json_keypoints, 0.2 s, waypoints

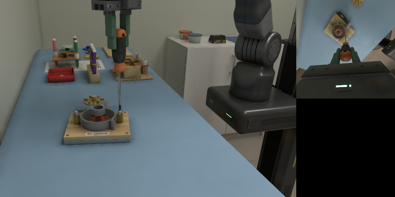R 577 174 1050, 0 1 -100, -80 -60 0, 31. Base. Camera 682 799 1172, -26 -89 -38, -96 27 3
{"arm": {"points": [577.8, 173.8, 1170.0, 597.8, 189.7, 1050.0, 557.0, 159.1, 1050.0]}, "base": [0.0, 0.0, 0.000]}

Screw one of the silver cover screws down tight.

{"arm": {"points": [576.8, 173.5, 1164.0, 596.0, 183.4, 1044.2, 558.8, 165.4, 1043.9]}, "base": [-0.3, -0.5, 0.000]}
